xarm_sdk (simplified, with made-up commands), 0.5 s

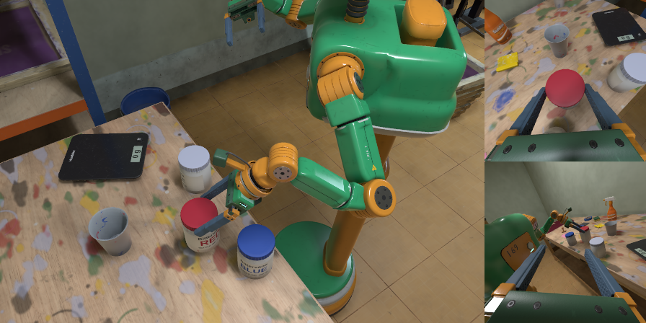R 303 -78 272, -20 97 -14, 89 12 -44, 80. L 315 382 123, 66 9 -75, 11 -99 -2, 75. Camera 160 806 791, 11 -65 -75, -99 -17 0
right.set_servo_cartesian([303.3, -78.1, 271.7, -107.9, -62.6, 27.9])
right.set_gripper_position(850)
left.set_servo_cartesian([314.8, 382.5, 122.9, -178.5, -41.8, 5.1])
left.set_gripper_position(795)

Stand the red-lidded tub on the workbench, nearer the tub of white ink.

right.set_servo_cartesian([303.3, -78.5, 271.7, -107.8, -62.8, 27.8])
left.set_servo_cartesian([312.0, 356.8, 98.3, -179.2, -41.7, -2.0])
left.set_gripper_position(691)
